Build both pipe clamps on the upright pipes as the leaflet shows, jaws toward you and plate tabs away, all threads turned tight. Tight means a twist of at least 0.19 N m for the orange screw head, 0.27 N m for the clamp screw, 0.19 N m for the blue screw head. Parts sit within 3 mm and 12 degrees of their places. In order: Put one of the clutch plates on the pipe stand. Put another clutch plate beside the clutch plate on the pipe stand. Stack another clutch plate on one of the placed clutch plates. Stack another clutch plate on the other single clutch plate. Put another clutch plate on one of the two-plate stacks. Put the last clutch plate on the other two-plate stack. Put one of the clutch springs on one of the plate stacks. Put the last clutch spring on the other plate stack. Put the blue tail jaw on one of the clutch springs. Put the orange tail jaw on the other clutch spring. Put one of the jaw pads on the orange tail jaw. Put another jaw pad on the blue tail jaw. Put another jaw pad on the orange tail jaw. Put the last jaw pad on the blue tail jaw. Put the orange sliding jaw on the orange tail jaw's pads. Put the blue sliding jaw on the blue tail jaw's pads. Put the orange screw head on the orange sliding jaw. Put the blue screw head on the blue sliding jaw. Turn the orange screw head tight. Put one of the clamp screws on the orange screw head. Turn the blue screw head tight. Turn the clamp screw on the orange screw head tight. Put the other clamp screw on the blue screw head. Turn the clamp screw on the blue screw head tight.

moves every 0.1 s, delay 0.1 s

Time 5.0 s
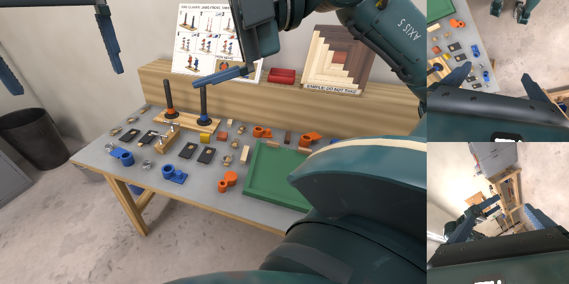C539 R488510323405529495530592474110e604534315 L451522312500600500423500436110e428482243 E460540

R500494510499501499500e492503511
R497504512508498495500
R495512513515496492500
R493517514521495490500e485499515
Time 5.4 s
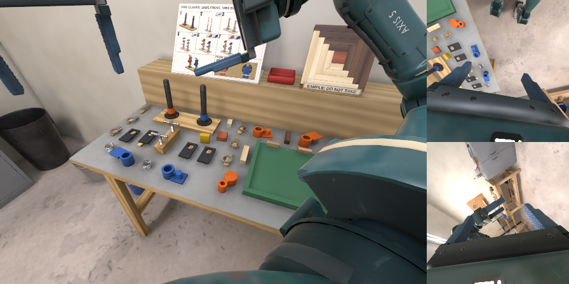C539 R488509328406533495533591477110e600536320 L451522312500600500423500436110e428482243 E460540

R492520515525493488500e486493514 Le499499500
R493521516527492486500e486490511
R494522518530491484500e485488512
R495522518529490483500e484487512
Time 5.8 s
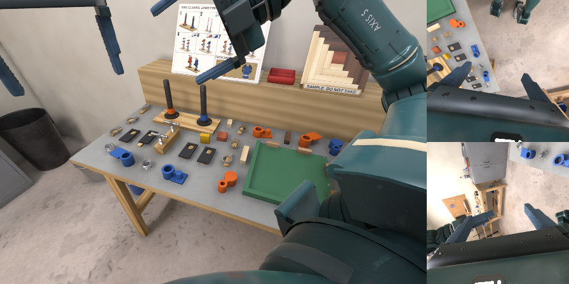C539 R485519335415553503552583520110e593533327 L451522312500600500423500436110e428482243 E460540

R497518517524491484500e488488509
R499515516522492485500e489487507
R501512516521493486500e491488505
R502511516519493486500e492488504
